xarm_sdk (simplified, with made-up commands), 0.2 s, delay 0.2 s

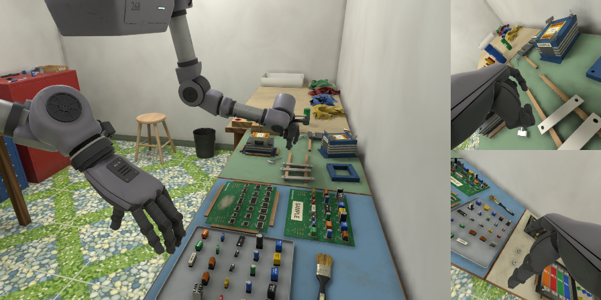R 218 -350 1000, 0 0 -100, 100 0 0, 96, tips 15 -12 123, 26 105 124, 5 106 125, -16 106 122, -40 102 103. L 416 423 852, 1 3 -100, -15 -99 -3, 16, tips 16 -25 108, 23 -68 110, 5 -44 74, -11 -40 66, -27 -38 59. Base. Camera 459 -701 1316, -25 88 -40, 96 26 -2
right.set_servo_cartesian([218.5, -350.3, 999.5, -179.9, 0.2, 89.8])
right.set_gripper_position(850)
right.move_thumb(15.0, -12.1, 123.1)
right.move_index(25.9, 105.4, 124.4)
right.move_middle(5.0, 106.3, 125.3)
right.move_ring(-16.1, 106.2, 121.7)
right.move_little(-39.7, 102.0, 103.2)
left.set_servo_cartesian([416.3, 423.4, 852.1, -178.3, -0.2, -8.7])
left.set_gripper_position(144)
left.move_thumb(15.6, -24.8, 108.3)
left.move_index(22.9, -68.4, 109.5)
left.move_middle(5.0, -43.7, 74.3)
left.move_ring(-11.3, -40.1, 65.9)
left.move_little(-27.0, -37.6, 59.3)
base.move(0.0, 0.0, 0.0)

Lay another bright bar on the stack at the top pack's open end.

right.set_servo_cartesian([218.9, -350.6, 999.7, -179.9, 0.2, 89.8])
right.move_thumb(15.0, -12.0, 123.1)
left.set_servo_cartesian([431.2, 398.8, 835.4, -178.3, -0.2, 4.3])
left.set_gripper_position(142)
left.move_thumb(15.6, -24.7, 108.6)
left.move_index(22.7, -68.9, 109.8)
left.move_middle(5.0, -43.7, 74.1)
left.move_ring(-11.3, -39.9, 65.2)
left.move_little(-27.0, -37.4, 58.6)
base.move(0.2, -0.1, 0.0)
